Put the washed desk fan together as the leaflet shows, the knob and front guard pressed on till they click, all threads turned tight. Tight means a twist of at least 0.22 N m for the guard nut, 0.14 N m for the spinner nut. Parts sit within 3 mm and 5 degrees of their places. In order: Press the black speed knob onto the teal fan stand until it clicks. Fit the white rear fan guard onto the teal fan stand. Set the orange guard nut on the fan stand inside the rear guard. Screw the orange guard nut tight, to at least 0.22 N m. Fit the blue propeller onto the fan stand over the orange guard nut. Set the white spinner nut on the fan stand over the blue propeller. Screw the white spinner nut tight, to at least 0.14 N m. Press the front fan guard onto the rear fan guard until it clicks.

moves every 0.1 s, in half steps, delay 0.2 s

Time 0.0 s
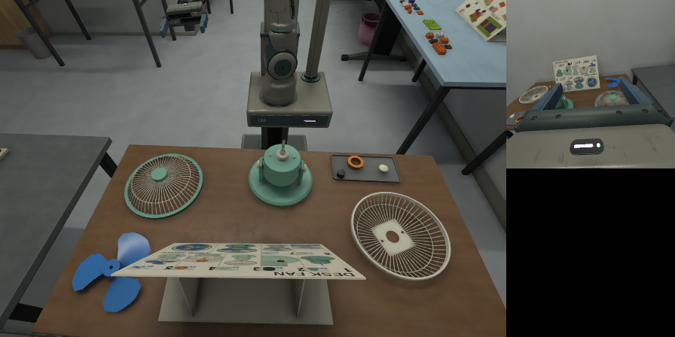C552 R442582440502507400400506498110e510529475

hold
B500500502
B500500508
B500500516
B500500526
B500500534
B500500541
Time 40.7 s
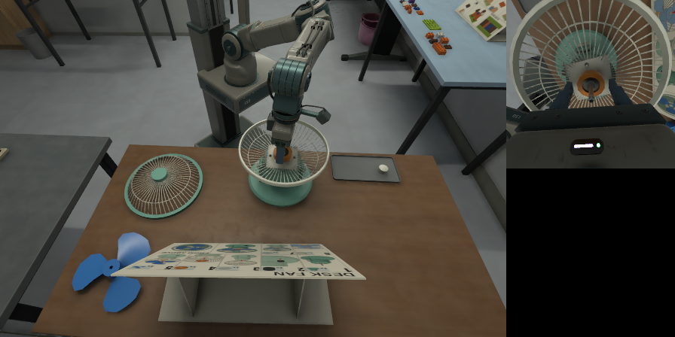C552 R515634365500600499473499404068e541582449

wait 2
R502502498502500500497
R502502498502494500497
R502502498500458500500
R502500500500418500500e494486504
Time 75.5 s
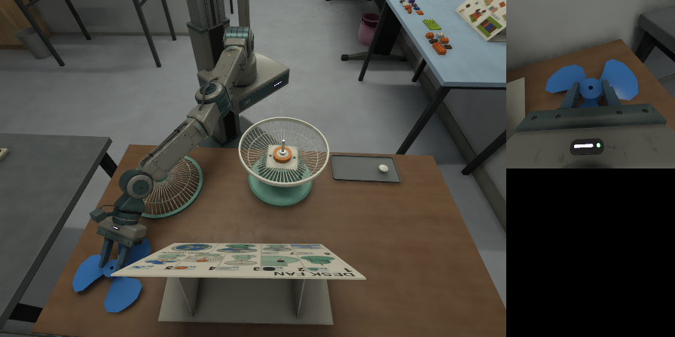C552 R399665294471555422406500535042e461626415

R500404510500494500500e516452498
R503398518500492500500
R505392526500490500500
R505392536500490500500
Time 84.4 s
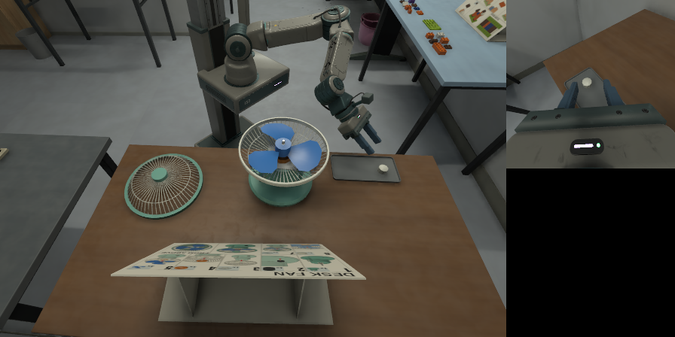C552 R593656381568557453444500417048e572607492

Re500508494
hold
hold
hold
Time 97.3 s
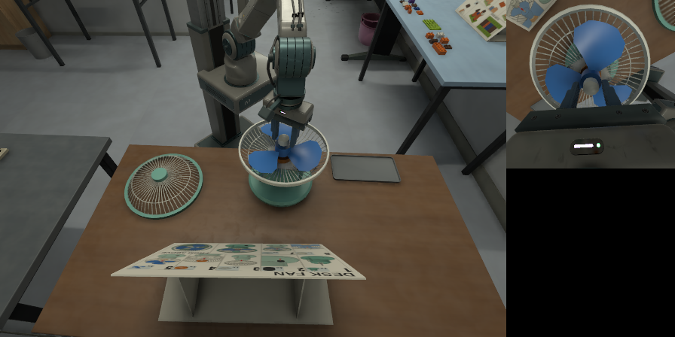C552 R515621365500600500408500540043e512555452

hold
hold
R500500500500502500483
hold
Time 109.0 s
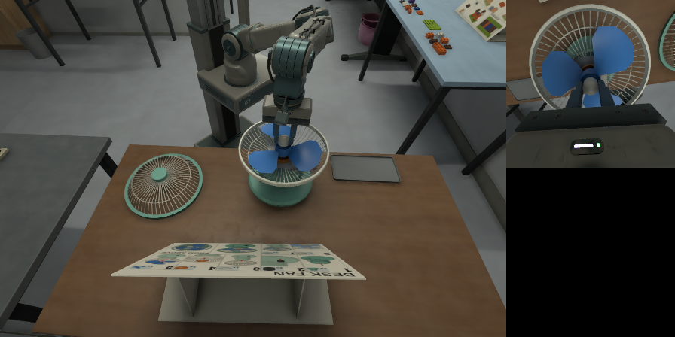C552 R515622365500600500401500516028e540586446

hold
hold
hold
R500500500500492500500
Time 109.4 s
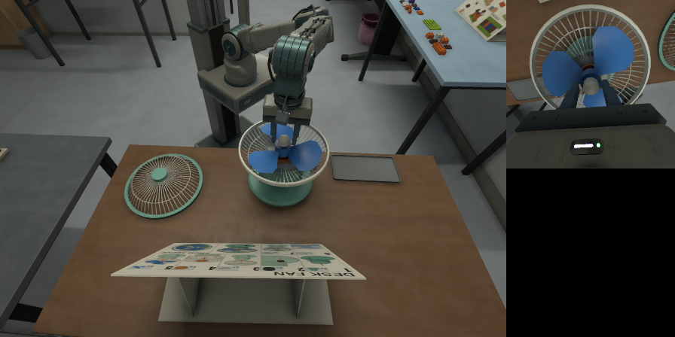C552 R515622365500600500401500516043e540585446

R500500500500456500500e500498502
R500500500500414500500
R500500500502392500500e494484506
R500500502502390500500
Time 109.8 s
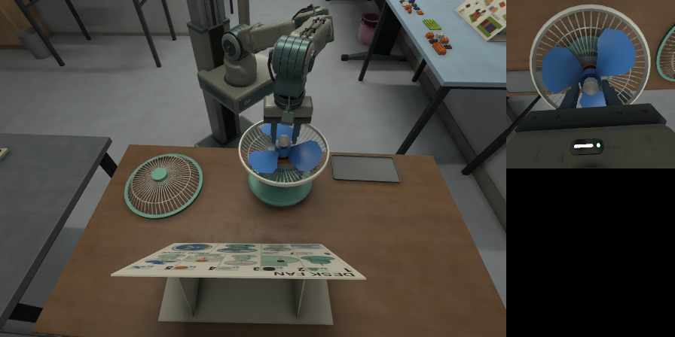C552 R515622365500600500401500485043e540584447

R500500500502390500500e494484506
R500498500500388500500
R498500500500388500500e492480506
R500500500502388500500
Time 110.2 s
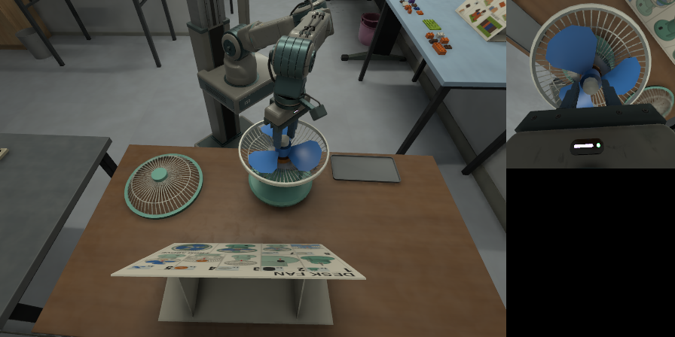C552 R515622365499600500442500418043e538580448

R500500500502388500500e490480504
R500498500500390498500
R500500502500390500500e490478506
R500500500502388500500
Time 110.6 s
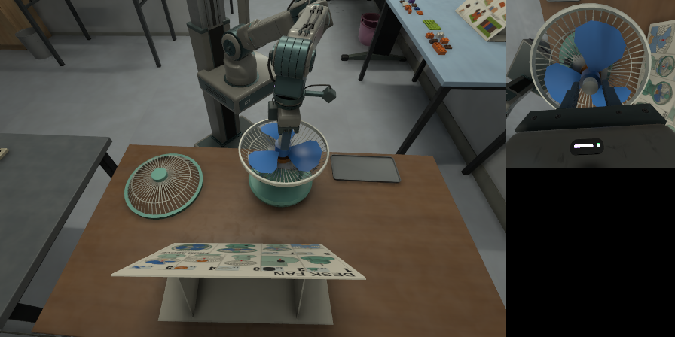C552 R515622365500600500519500402043e536576449

R500500500502388500500e484480502
R498498500500390500500
R500500502500390500500
R500500500502388500500e482480503
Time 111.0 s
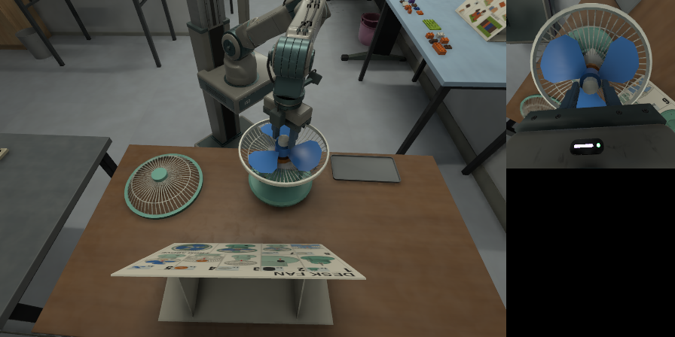C552 R515622365500600500584500446043e533571451

R500500500502388500500
R500502500502388500500
R500498500500388500500e480480503
R500500498500390500500
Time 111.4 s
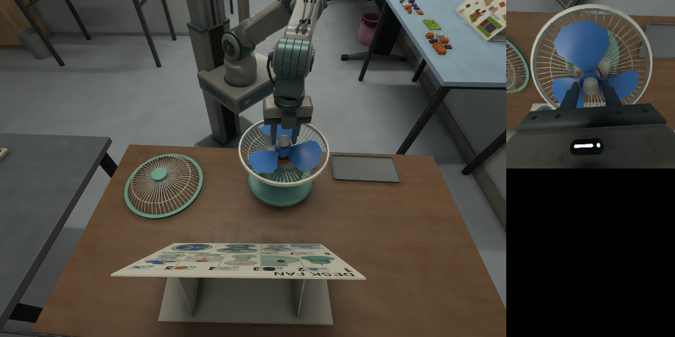C552 R515622365500600500597500524043e529566451

R500500500502390500500
R498500500502388500500e480480503
R498500500500388500500
R502500502500390498500
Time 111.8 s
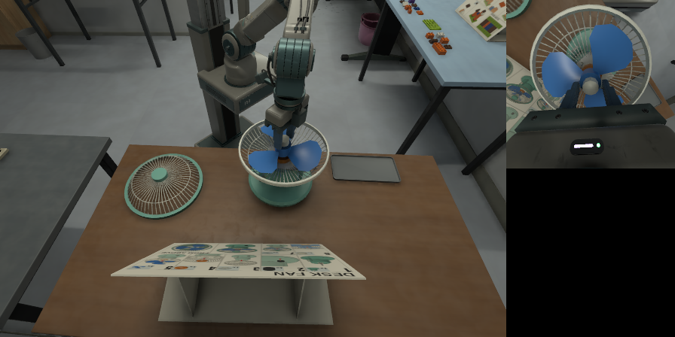C552 R515622365500600500541500591043e524562452

R500498500502390498500e476486501
R500500500502388500500
R502502500500388500500
R500498500500396500500e478486503
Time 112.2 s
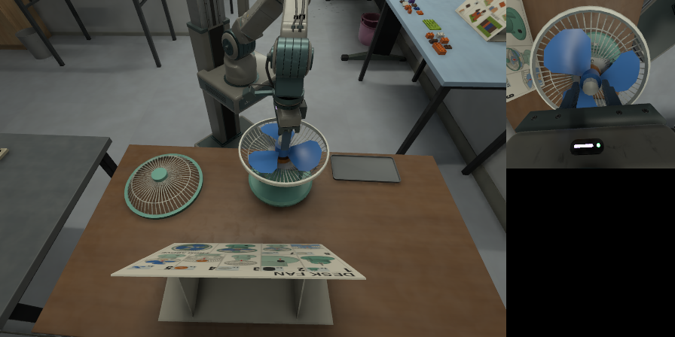C552 R515622365500600501472499596043e520559452

R498498500500434500500
hold
hold
R498500500500500500500
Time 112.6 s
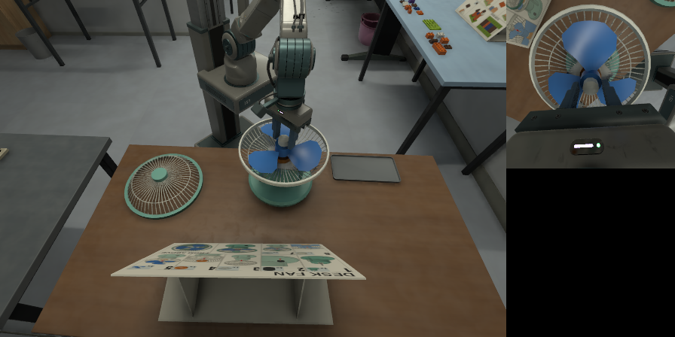C552 R515622365499600500429500571043e516557452

R500500500
hold
R500500500500500500483
R500500500
hold
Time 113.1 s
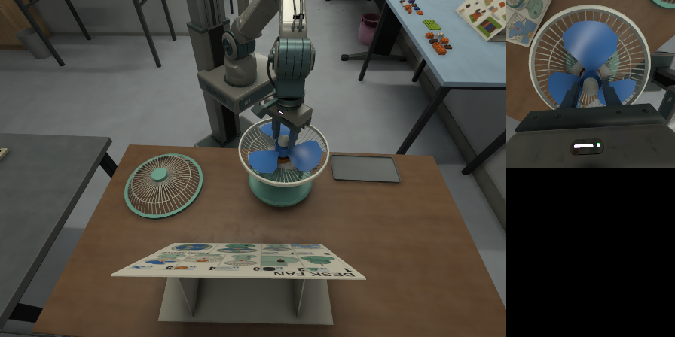C552 R515622365499600500429500571043e516557452

hold
R500500500500508500500
R500500500500546500497
R500500500500586500500e520512501
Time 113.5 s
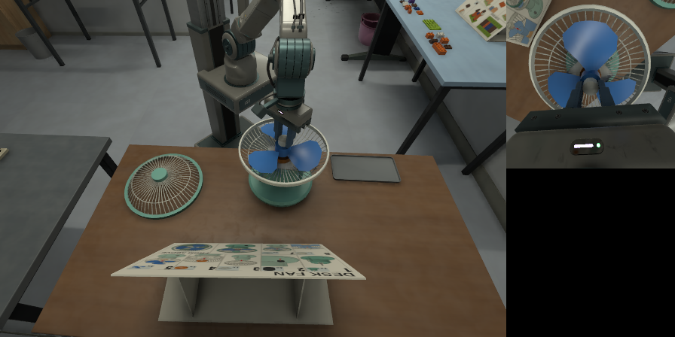C552 R515622365500600500430500571028e516557452

R500500500498606500500
R500500500498610500500
R500500500498612500500e528518499
R500498500500612502500
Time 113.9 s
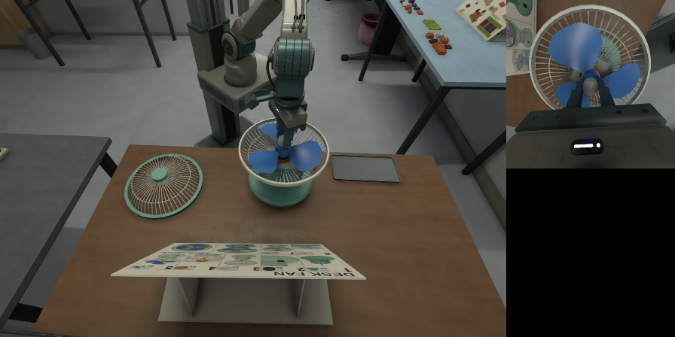C552 R515622365500600500483500598028e520559452

R500498500500612502500
R500498500498612500500e524518499
R500498500498612500500
R500498500498610502500
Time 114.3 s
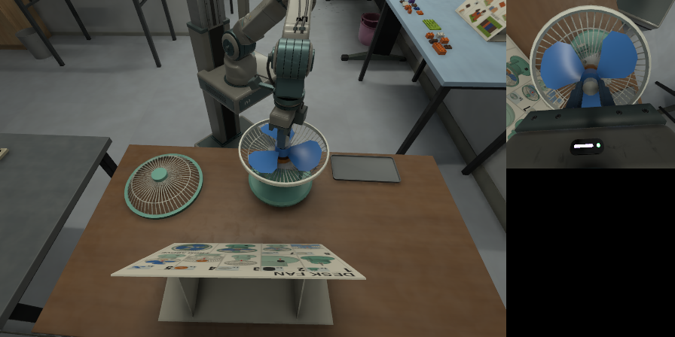C552 R515622365500600500560500580028e526563452

R500498500498610502500e524524495
R500498500498612500500
R500498500498612500500
R500498500500612500500e520524493
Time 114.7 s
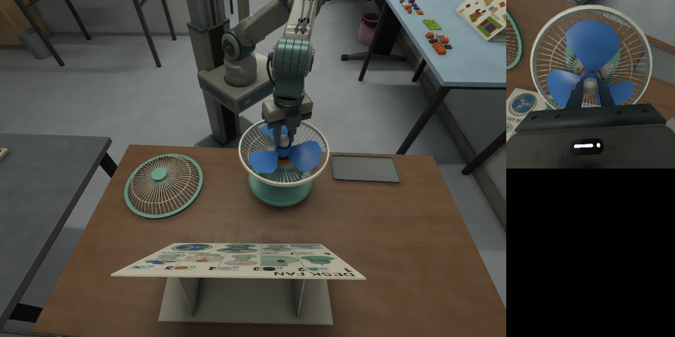C552 R515623365500600500599500513028e530568451

R500498500500612502500
R500498500498610502500
R500498500498610500500e516524496
R500498500498612500500
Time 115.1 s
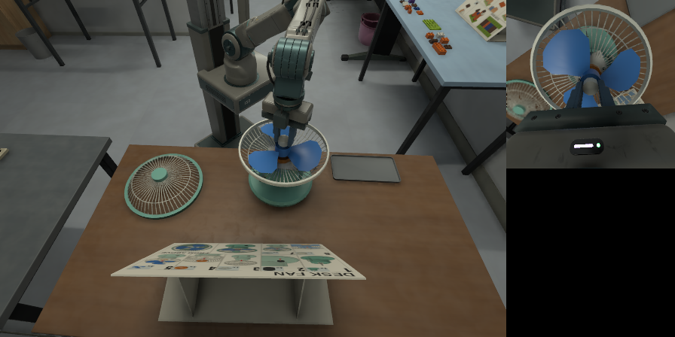C552 R515623365500600500578500437028e534572450

R500498500498612500500
R498498500498612500500e512524492
R498498500500612500500
R500498500500612500500
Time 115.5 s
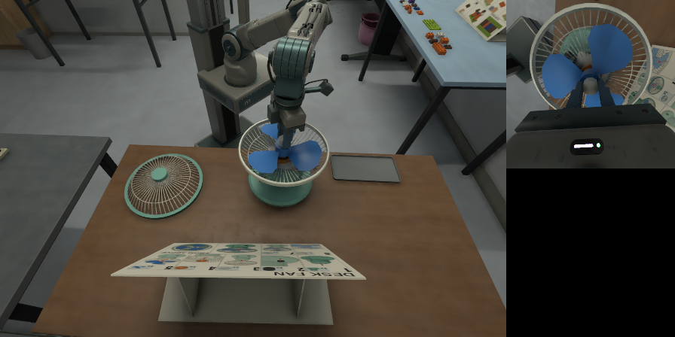C552 R515623365500600500508500400028e537577449

R500498500498612500500e512522494
R500498500498610502500
R500498500498610502500
R500498500498612500500e508522494
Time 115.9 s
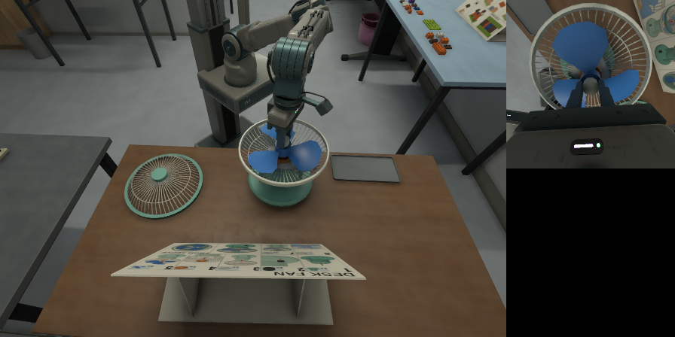C552 R515623365500600500433500425028e539582448

R500498500498612500500
R500498500500604500500
R500498500500566500500
R500498500500526502500
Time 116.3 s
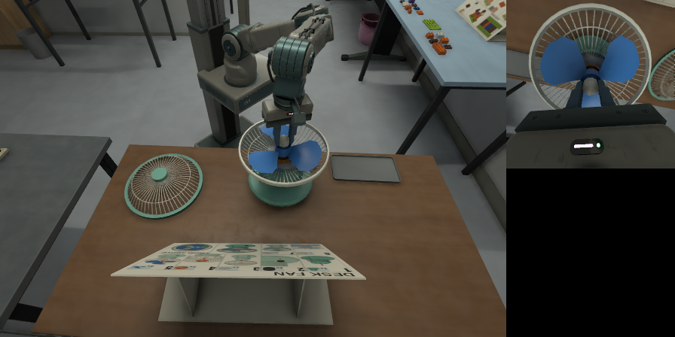C552 R515623365500600500400500496028e540585446

Re504508498
hold
hold
R500498500500500500515
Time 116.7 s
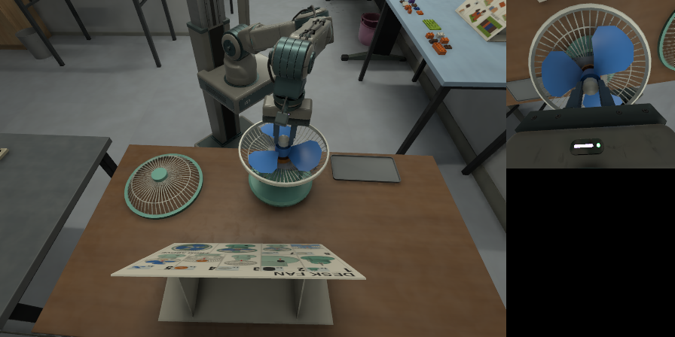C552 R515623365500600500401500516028e540587446

hold
hold
hold
R500500500500492500500
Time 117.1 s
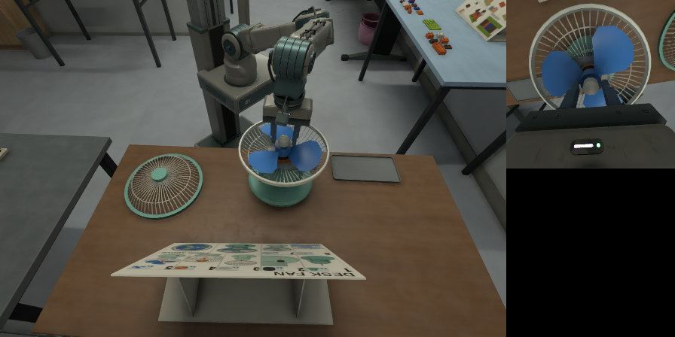C552 R515622365500600500401500516043e540587446

R500500500500454500500
R500500500500414500500e496486506
R498500502500394500500
R500500500500390500500e494482506
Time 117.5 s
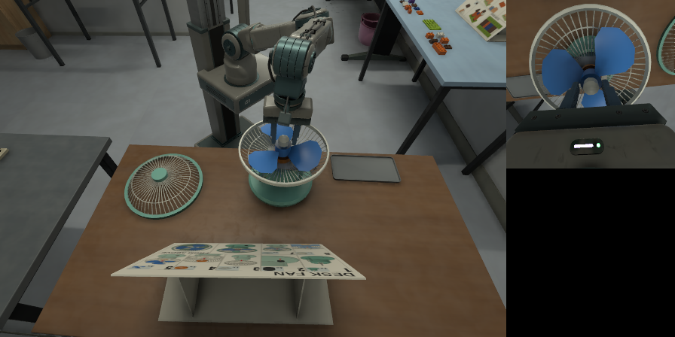C552 R515623365500600500400500494043e540585446

R500500500502388500500
R500500500502388500500e492482504
R500498500502388500500
R500500500500390500500e492480506
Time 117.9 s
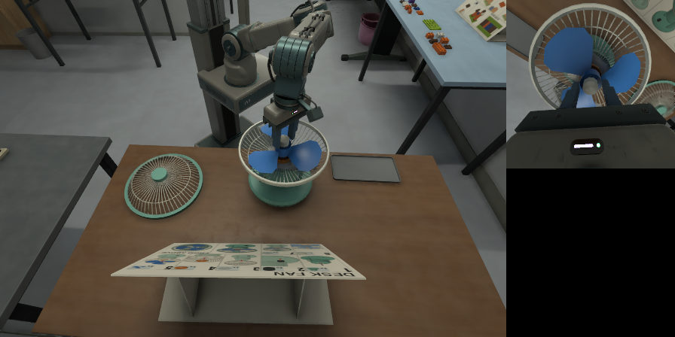C552 R515623365500600500443500418043e538581448

R500500500500390498500
R500500500502388500500e490480506
R498498500502388500500
R500500500500388500500e488478506
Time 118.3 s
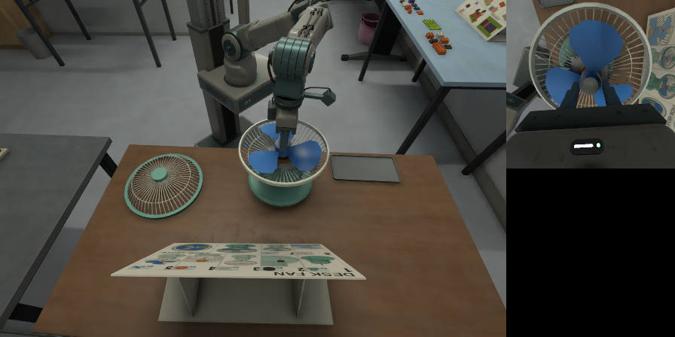C552 R515623365500600500519500402043e536576449

R500500502500390500500
R500500502502390500500e486480504
R500500500502388500500
R498500498500388500500
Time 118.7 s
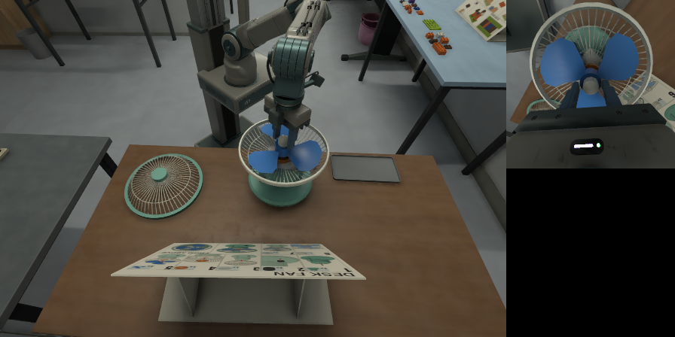C552 R515623365500600500578500438043e534571451

R500498500500388500500e482478505
R500498500502390500500
R500500500502390500500
R500500500500388500500e482480503
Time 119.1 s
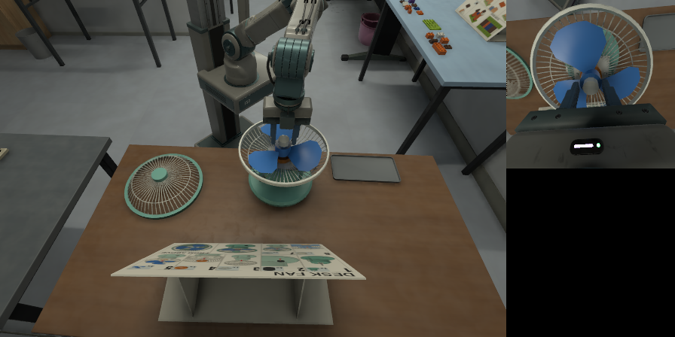C552 R515622365500600500599500514043e529567451

R500500502500388500500
R500502500502390500500
R498500500502390500500e476482501
R500498500500388500500
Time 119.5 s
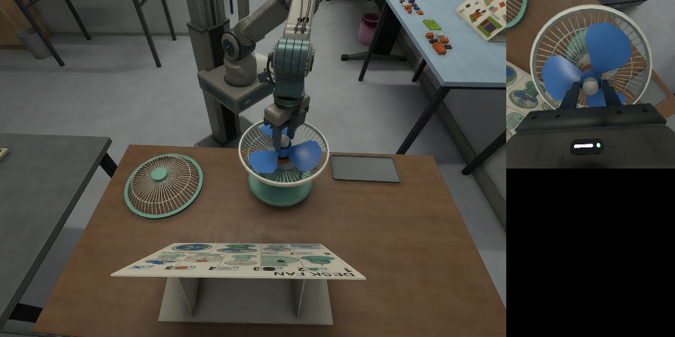C552 R515623365500600500558500581043e525562452

R502500500500388498500e480484503
R500500500502388498500
R500502500502390500500
R500500500500396500500
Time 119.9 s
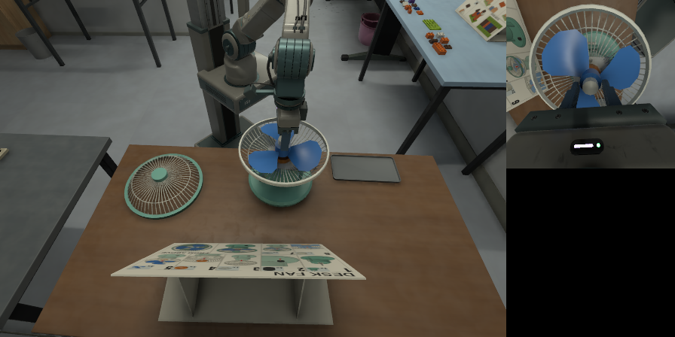C552 R515623365500600500482500598043e520559452

R500498500500434500500
R500500500500474500500
hold
hold
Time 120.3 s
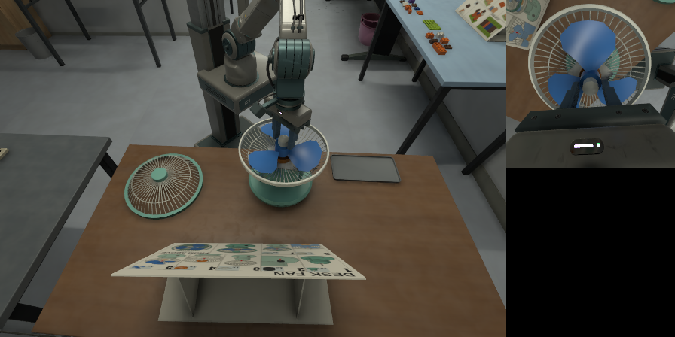C552 R515623365500600500430500571043e516557452

R500498500500502500483
hold
hold
hold
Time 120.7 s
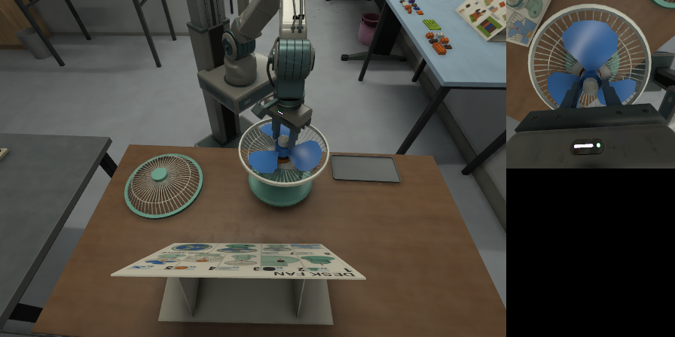C552 R515623365500600500430500571028e516556452

R500500500500508500500e508504502
R500500500500544500497e516508502
R500500500498586500500
R500500500498606500500
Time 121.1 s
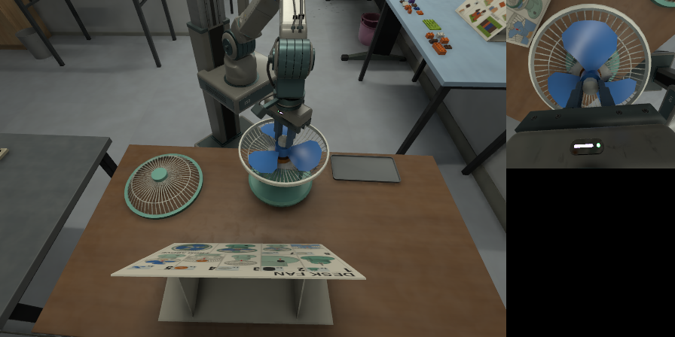C552 R515623365500600500433500575028e518557452

R500500500500610500500e526520499
R500500500500612500500
R500500500498612502500
R500500500500612502500e526520499
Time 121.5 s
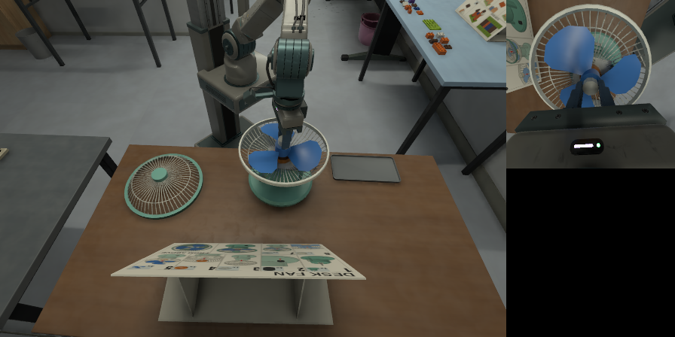C552 R515623365500600500513500599028e523560452

R500500500500612500500
R500500500498612500500
R500500500498610502500e524524497
R500500500500610502500
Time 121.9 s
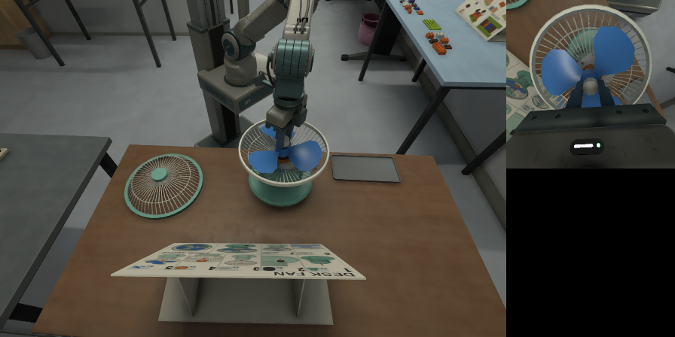C552 R515623365500600500575500567028e527564452

R500500500500612500500e522526495
R500500500498612500500
R500498500498612502500
R500498500498610500500e520524493
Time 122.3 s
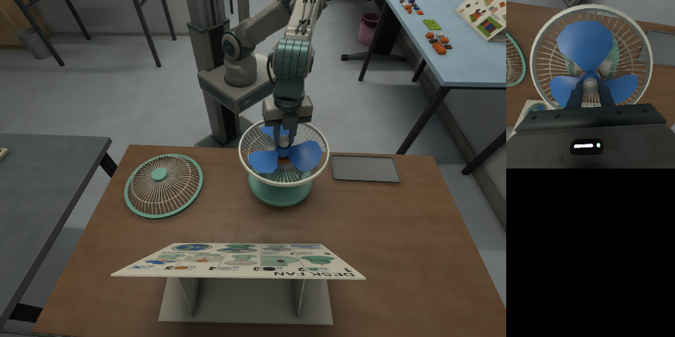C552 R515623365500600500600500492028e532569451

R500498500498610500500
R500498500500612500500
R500498500500612500500e514524494
R500498500498612500500
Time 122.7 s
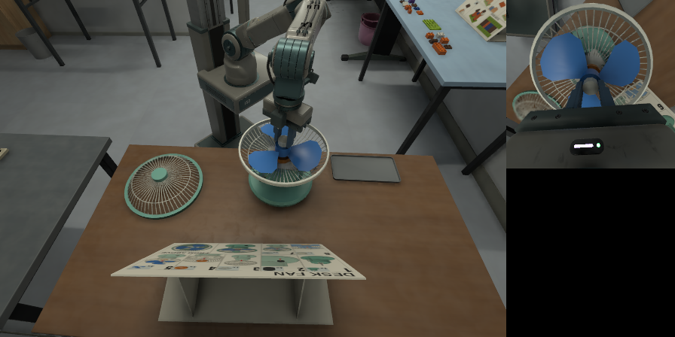C552 R515623365500600500564500423028e535574450

R500498500498612502500
R500498500498612500500e512526492
R500498500498610500500
R500498500498610500500
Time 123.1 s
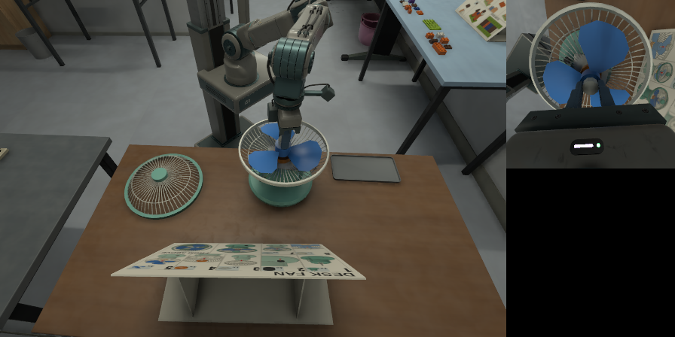C552 R515623365500600500488500401028e538579449

R500498500500612500500e508522494
R500498500500612502500
R500498500498612502500
R500498500498612500500e508522494
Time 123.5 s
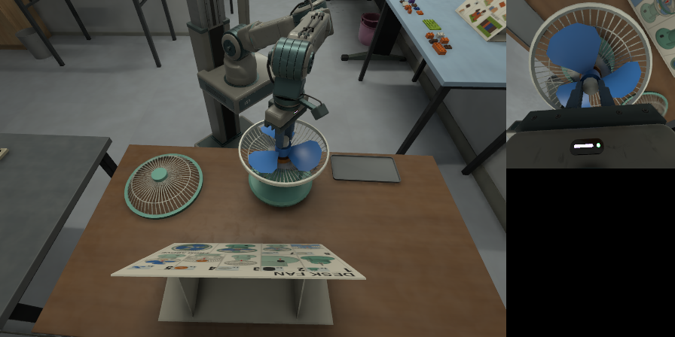C552 R515623365500600500420500440028e539583447

R500498500498604500500
R500498500500566500500
R500498500500526500500
hold
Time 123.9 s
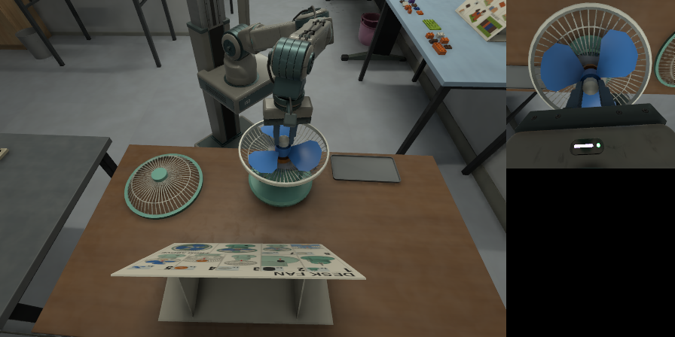C552 R515623365500600500401500511028e540587446

hold
R500498500500500500515
hold
hold
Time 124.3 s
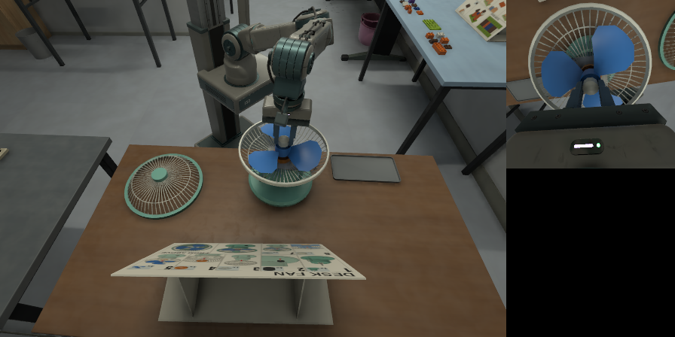C552 R515623365500600500401500516043e540587446

hold
R500500500500492500500
R500500500500458500500
R500500500500420500500e498490504
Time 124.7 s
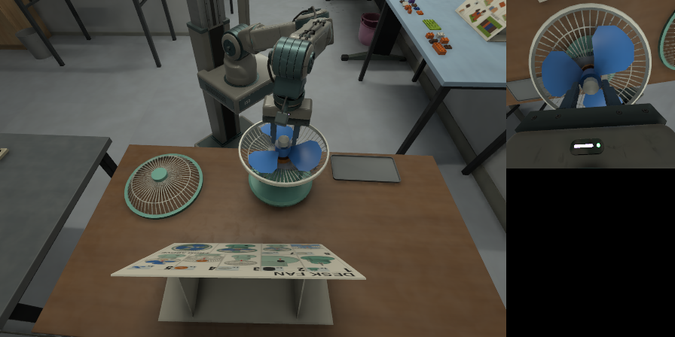C552 R515623365500600500401500514043e540586446

R500500500500400500500
R500500500500396500500
R500500500500396500500e494482506
R500500500500396500500
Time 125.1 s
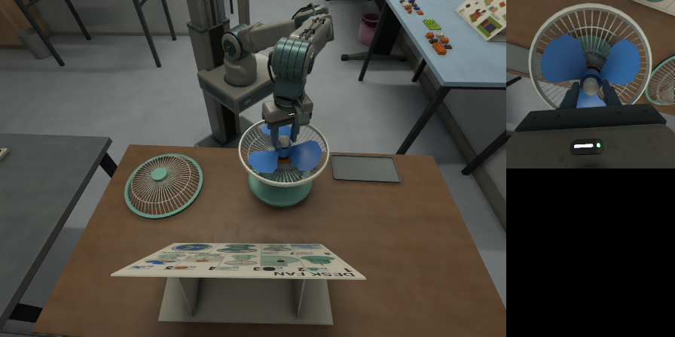C552 R515623365500600500413500452043e539583447

R500500500502396500500e492484504
R498498502502396500500
R498500500500396500500e492482506
R500500500500396500500
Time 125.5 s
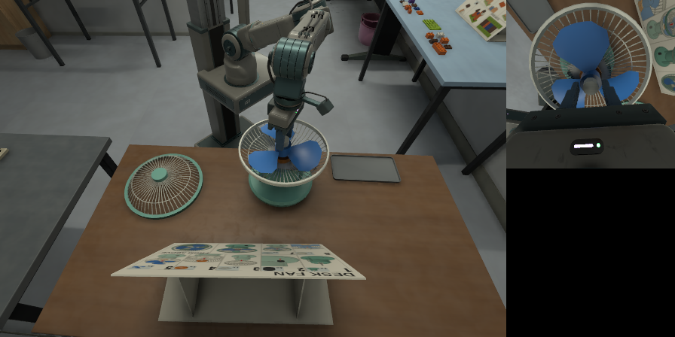C552 R515623365500600500470500405043e538579448

R500500500500396500500
R500500500502396500500e488480504
R500500500502396500500
R500500500502396500500e488482504
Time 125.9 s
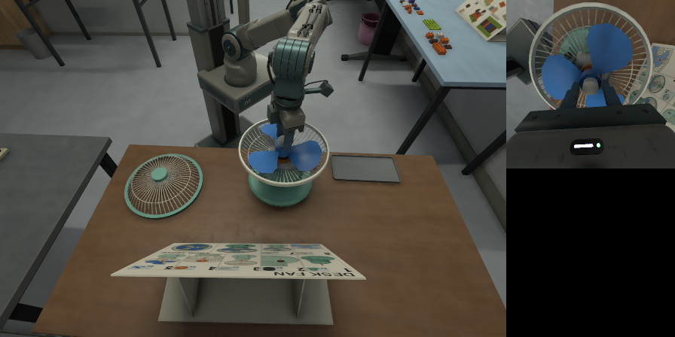C552 R515623365500600500543500410043e536575450

R500498500500398500500
R500500500500398500500e488480504
R500500500500396500500
R500500500502396500500
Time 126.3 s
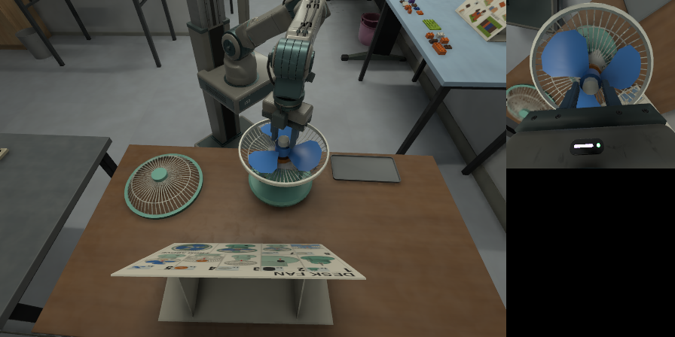C552 R515623365500600500593500463043e533571451

R500498500502396500500e482482503
R500500500502402500500
R500500500500438500500
hold
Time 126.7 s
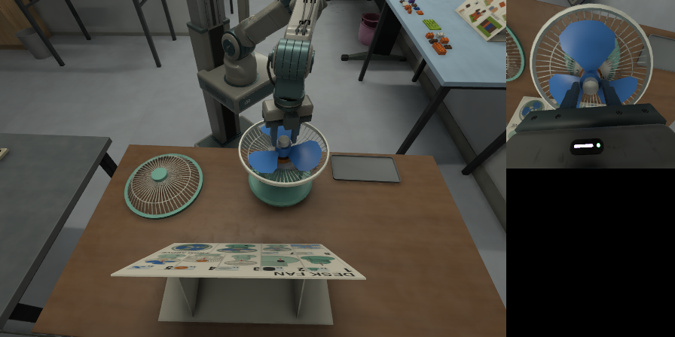C552 R515623365500600500593500536043e529566451

hold
R500500502500500500500
hold
hold
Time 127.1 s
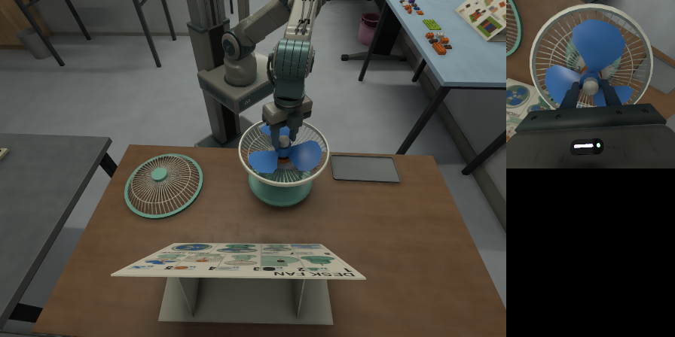C552 R515623365500600500589500545043e529565452

R500500498500500500495
hold
R500500500500500500495
hold
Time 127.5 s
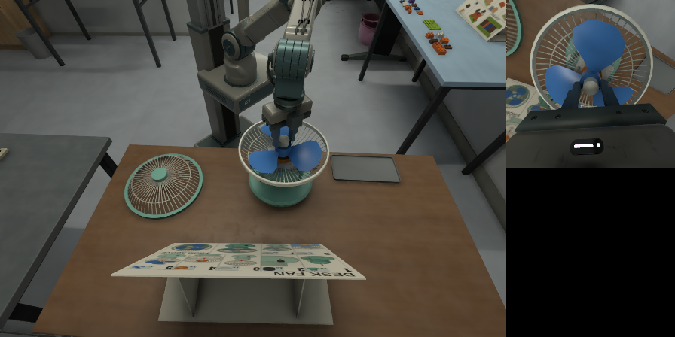C552 R515623365500600500589500545038e528565452

R500500500500500500495
R500500500
R500500500500500500495
hold
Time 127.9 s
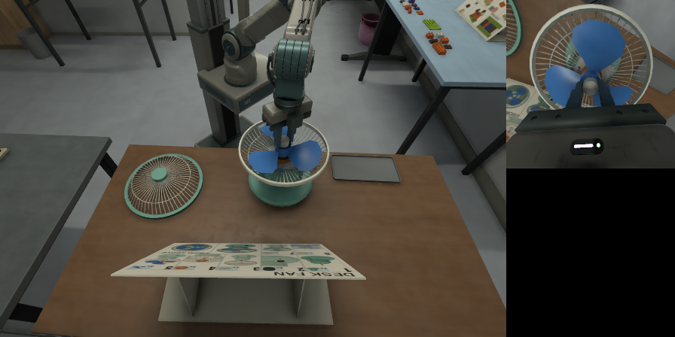C552 R515623365500600500589500545029e529565452

R500500500500500500495
R500500500500500500504
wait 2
R500500500500542500500
R500500500500586500500e518520495
R500500500498604500500
R500500500498604500500e520524495
